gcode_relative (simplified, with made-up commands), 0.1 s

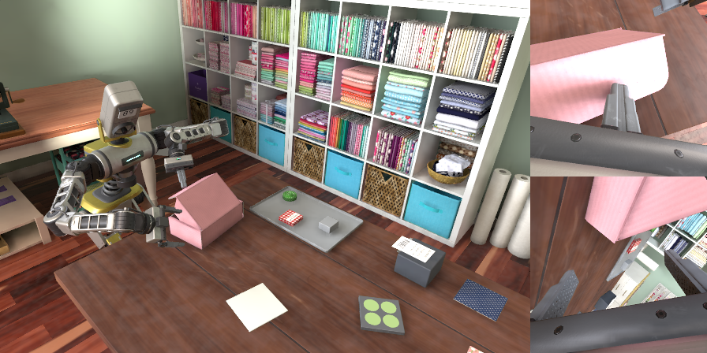R 582 -206 143, 25 82 -52, -56 56 61, 110. L 425 -12 172, 65 -45 -62, -57 -82 1, 0. Base. Camera 1414 -955 962, -47 74 -49, 84 55 2

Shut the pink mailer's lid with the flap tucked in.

T1 G91 G1 X1.2 Y11.5 Z-2.3 A0.8 B0.7 C1.1 S110.0
T2 G91 G1 X0.0 Y0.0 Z0.0 A0.0 B0.0 C0.0 S0.3
